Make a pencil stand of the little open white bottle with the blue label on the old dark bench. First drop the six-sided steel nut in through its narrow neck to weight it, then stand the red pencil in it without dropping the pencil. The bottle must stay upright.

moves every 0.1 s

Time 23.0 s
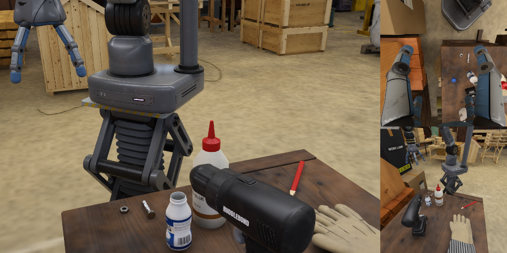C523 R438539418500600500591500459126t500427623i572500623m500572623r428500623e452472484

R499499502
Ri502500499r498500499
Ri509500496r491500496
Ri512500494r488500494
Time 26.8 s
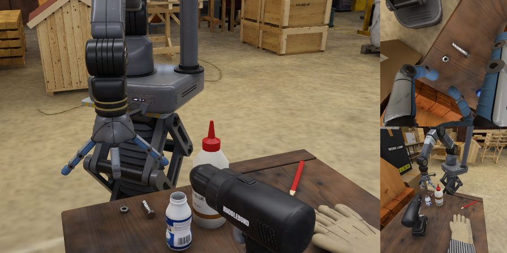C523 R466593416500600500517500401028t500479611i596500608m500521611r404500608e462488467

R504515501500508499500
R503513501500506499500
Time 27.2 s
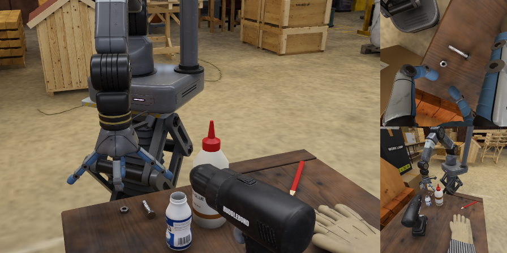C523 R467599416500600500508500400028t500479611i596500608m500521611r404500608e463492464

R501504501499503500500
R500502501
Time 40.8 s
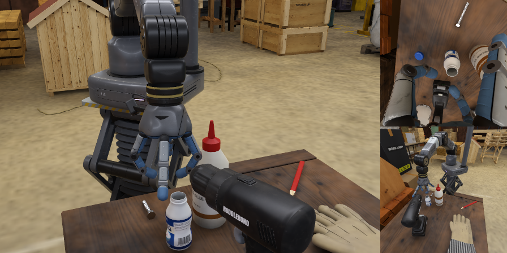C523 R491580391500599487600500500039t500474617i592500612m500526618r410500614e475501461

Rt500458507i481500511m500545506r517500509
Rt500469501i486500507m500533500r511500505
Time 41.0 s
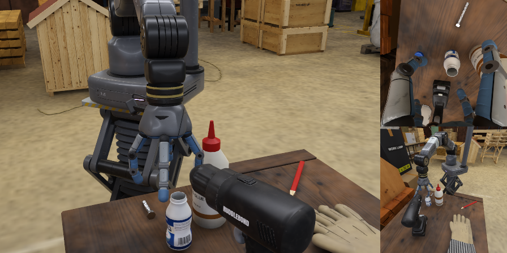C523 R491580391500599487600500500095t500446626i581500619m500554626r423500622e475501461

Rt500481497m500518497r505500501
Rm500507498r500500499
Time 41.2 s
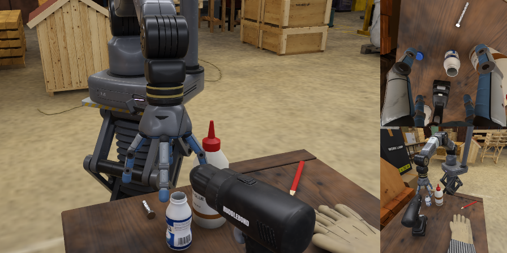C523 R491580391500599487600500500125t500431624i574500623m500570624r430500625e475501461

Rr497500498
Rt500504500i493500500m500495499r502500497
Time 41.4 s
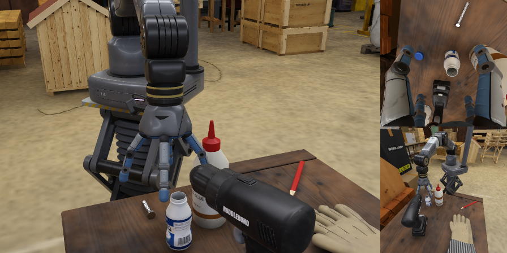C523 R491580391500599487600500500126t500428623i573500623m500572623r431500626e475501461

R500493502500502500500t500513500i487500500m500488500r508500497
R500487502501503500500i488500500m500489500
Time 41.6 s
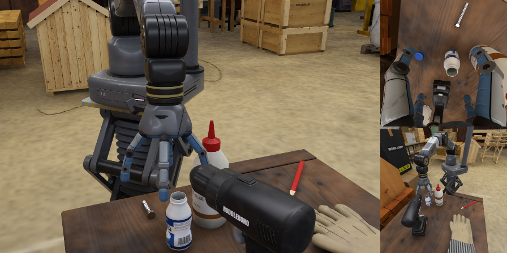C523 R492579391500599487600500498119t500434624i566500623m500566624r436500626e475500461

R500484502501503499500t500509500i489500500m500489500r505500498
R499481503500504499500t500506500i488500500m500489500r508500499
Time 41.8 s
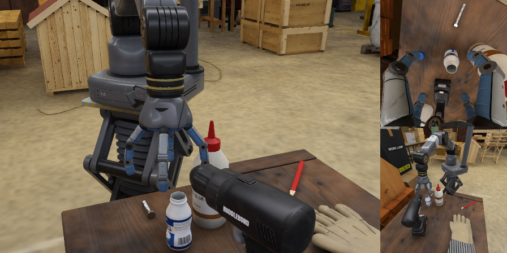C523 R492576391500599488600500496105t500441623i559500623m500559623r440500624e475500462

R500472505500506499500t500505500i488500500m500489500r510500500
R502464508501508499500t500505500i488500500m500489500r510500500
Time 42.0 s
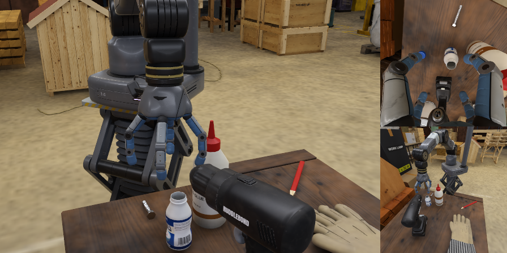C523 R492570392500599488600499492094t500444624i551500623m500552623r446500624e475497463

R504458514501510499500t500506500i488500500m500489500r511500500
R507457522501511499500t500507500i488500500m500489500r511500500
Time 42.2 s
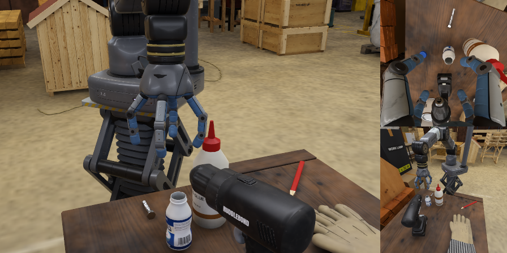C523 R493561394500599489599498484085t500447624i545500623m500546623r451500624e475492466

R513464532502512499500t500508500i488500500m500488500r511500500
R518474539502512499500t500509500i488500500m500488500r512500500
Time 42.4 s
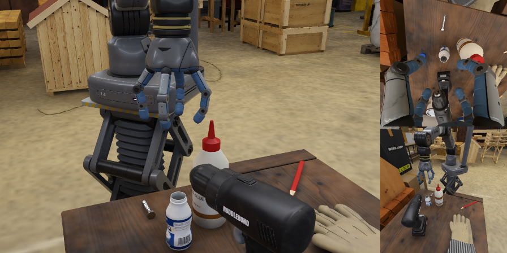C523 R495553401500600490597498475073t500452624i538500623m500539624r458500624e475485471

R522486542501512499500t500508500i495500500m500489500r512500500
R525497543501511499500t500511500i494500500m500494500r508500500
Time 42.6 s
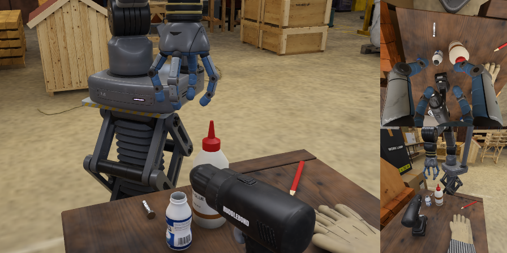C523 R501550410500600491594497466061t500458624i532500623m500532624r465500624e477479478

R527506542502511499500t500512500m500496500r506500500
R529513540502512498500t500502499i497500499m500496499r504500499
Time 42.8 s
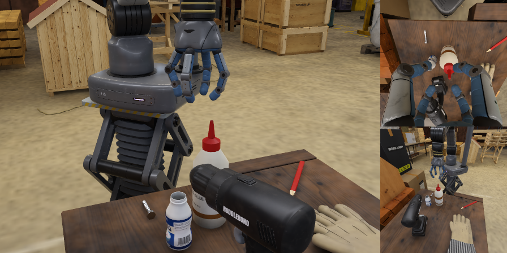C523 R507551419500600492591497459051t500465624i530500623m500530624r469500624e478475483

R530517537502512498500t500505498i491500497m500491497r511500497
R531520535502512499500t500503499i498500499m500497499r503500499
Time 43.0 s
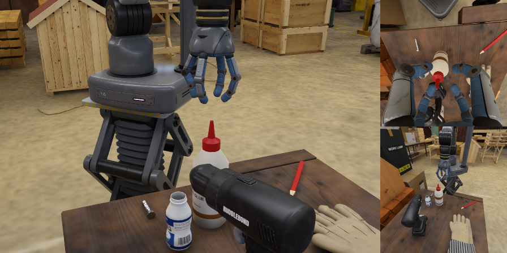C523 R513555427500600493587496450047t500466623i527500622m500526623r473500623e481474486

R532522533501512499500t500507499i494500499m500495499r506500499
R532524531501512499500t500506499i495500499m500495499r505500499
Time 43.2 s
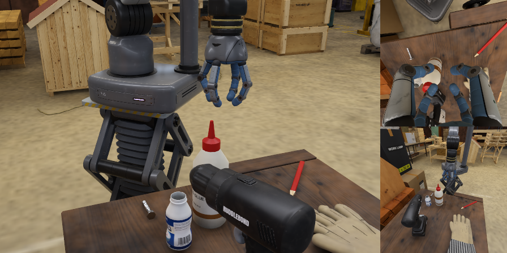C523 R521561434500600494582496442041t500470622i525500622m500524622r475500622e485475488

R532525529502512499500t500502501i503500501m500504501r497500501
R533526527502512499500
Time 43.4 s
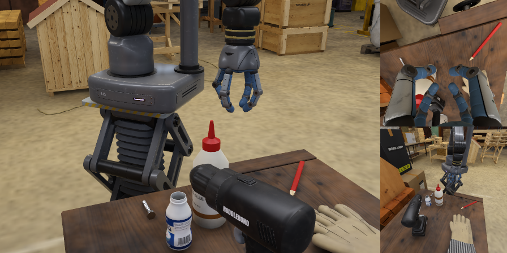C523 R528566440500600495576497435036t500473622i522500621m500522622r478500622e489476488

R535528525501511499500
R535528522501511499500i503500501
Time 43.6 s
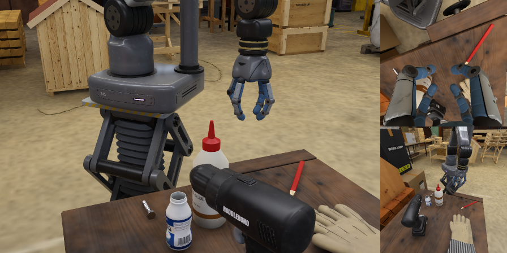C523 R536573445499600496570497429041t500472623i527500623m500527623r473500623e494480488

R535528521502512499500
R536529520502512498500r499500500
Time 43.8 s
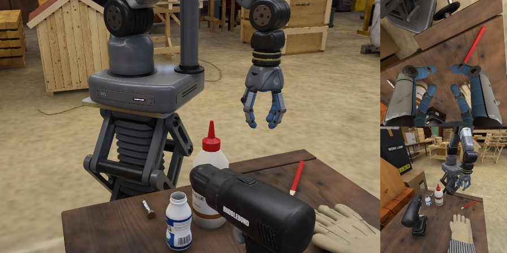C523 R544579450499600497563498423042t500472623i528500623m500528623r473500623e500485488

R536529517501512499500
R536529516501512499500
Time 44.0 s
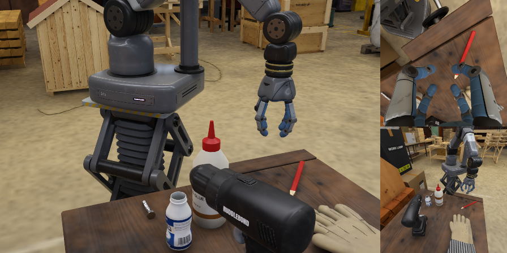C523 R552586453499600498556499417042t500472623i528500623m500528623r472500623e506491488

R536529514501511499500
R535528512501511499500
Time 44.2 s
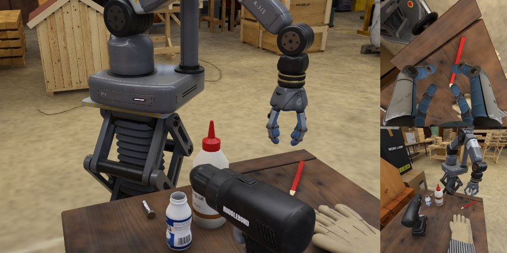C523 R560593456499600499548500413042t500472623i528500623m500528623r472500623e512499488

R530525509501510499500
R522521506501507499500
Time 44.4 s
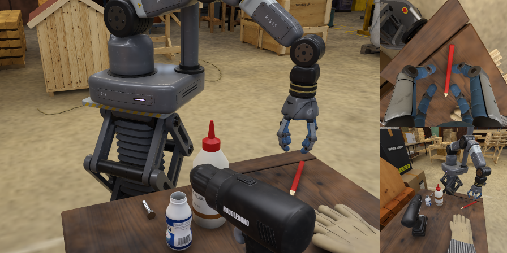C523 R568599458499600500541500409042t500472623i528500623m500528623r472500623e516508489

R513514503500505499500
R507508502
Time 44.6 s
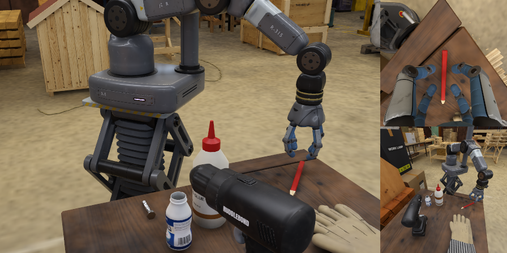C523 R571602459500600500538500407042t500472623i528500623m500528623r472500623e518514489

R502503501
hold
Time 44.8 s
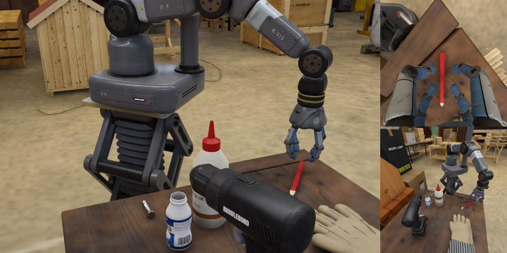C523 R572603459500600500537500407042t500472623i528500623m500528623r472500623e519515489

hold
hold
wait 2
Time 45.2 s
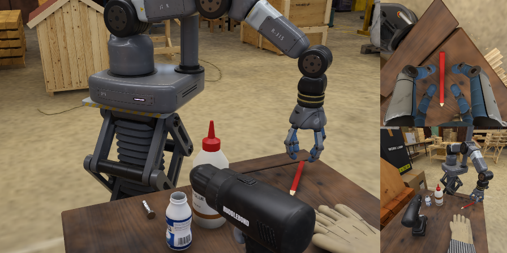C523 R572603459500600500537500407042t500472623i528500623m500528623r472500623e518515489

R498506501500501500500
R497513501500502500500
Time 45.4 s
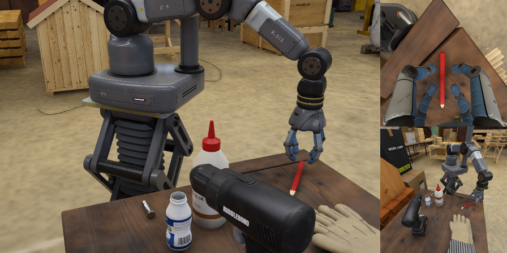C523 R572606459500600500536500407042t500472623i528500623m500528623r472500623e519516489

R497514501
R498511501500501500500
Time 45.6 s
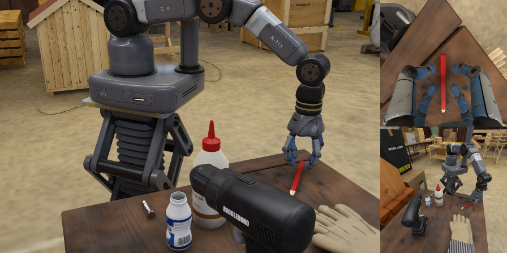C523 R571609459500600500535500406042t500472623i528500623m500528623r472500623e519518488

R498509501
R499508501
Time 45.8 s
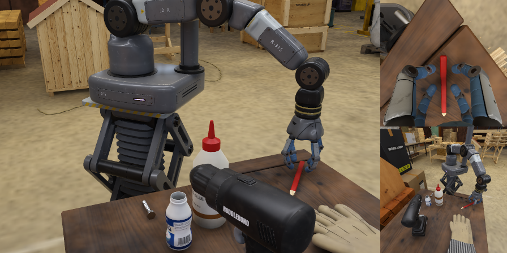C523 R571611459500600500535500406042t500472623i528500623m500528623r472500623e519519488

R499508501
R499507501
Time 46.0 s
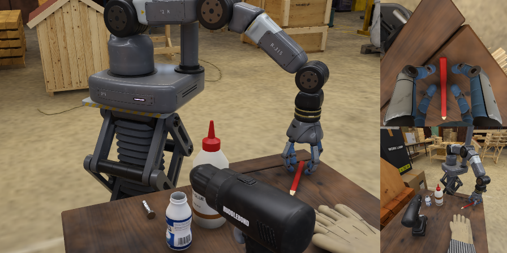C523 R571613459500600500535500406042t500472623i528500623m500528623r472500623e519521488

hold
hold
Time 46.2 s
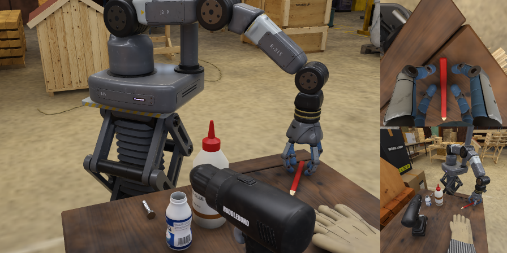C523 R571613459500600500535500406042t500472623i528500623m500528623r472500623e519522488

Rt500506500i495500500m500495500r505500500
Rt500512500i489500500m500489500r511500500
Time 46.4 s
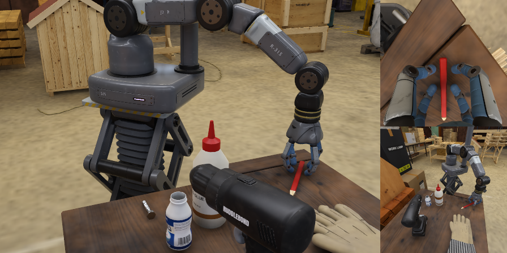C523 R571613459500600500535500406038t500474623i526500623m500526623r474500623e519522488

Rt500512500i488500500m500489500r511500500
Rt500509500m500491500r509500500
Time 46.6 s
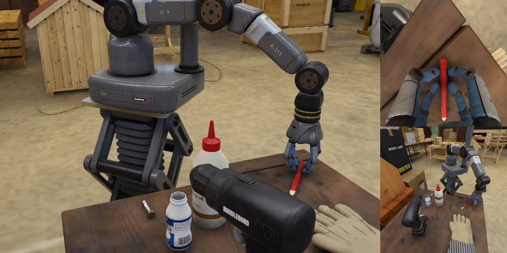C523 R571613459500600500535500406023t500482623i518500623m500519623r481500623e519522488

Rt500504498i494500498m500494498r506500498
Rt500506497i492500496m500491496r509500496
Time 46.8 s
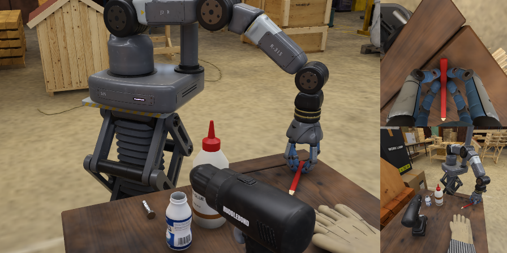C523 R571613459500600501535501406019t500484623i516500623m500516623r484500623e519522488

R499502500m500493496
Rt500506498m500494497
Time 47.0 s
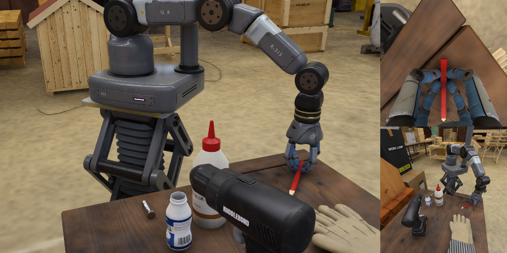C523 R571613459500600501535501406017t500485622i515500622m500515622r485500622e519522488

Ri494500498m500494498r506500498
hold
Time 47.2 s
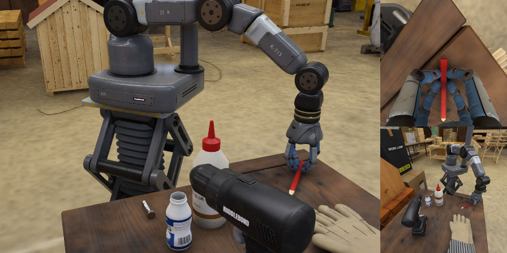C523 R571613459500600501535501406017t500485622i515500622m500515622r485500622e519522488

hold
R499498500
